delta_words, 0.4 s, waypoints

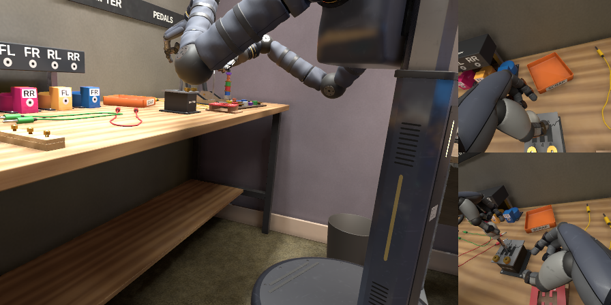R -34 -31 1235, -32 57 -75, -92 0 39, 17, tips 15 25 125, 15 69 125, 6 44 74, -10 40 66, -21 39 60. L -172 -43 1145, 4 94 33, 99 0 -11, 24, tips 16 -19 125, 15 -73 125, 6 -44 75, -10 -40 66, -21 -39 60. Base. Camera 882, 1 22 97, 100 -7 0

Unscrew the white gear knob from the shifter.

R near 1 close 1t500500500i499500500m500500500r500500500l500500500 L right 17 up 1 near 4 tipaway 0 close 3t499498500i500500500m500500499r500500500l500500500 B500500500
